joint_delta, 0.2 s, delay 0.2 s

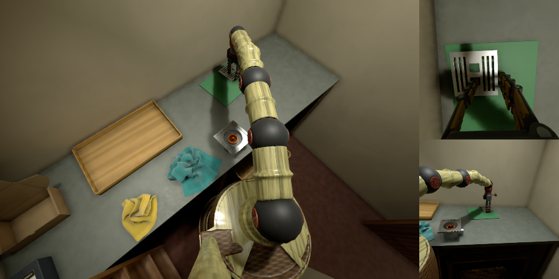R joints 3 76 8 25 -3 67 -131, 896 -59 37, 5 -5 -100, -78 -62 -1, 53. Torso joints 278. Base. Head -6 65. Camera 44 185 927, 41 -5 -91, -11 -99 0

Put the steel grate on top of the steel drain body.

R500503498498500502500484 B500500500
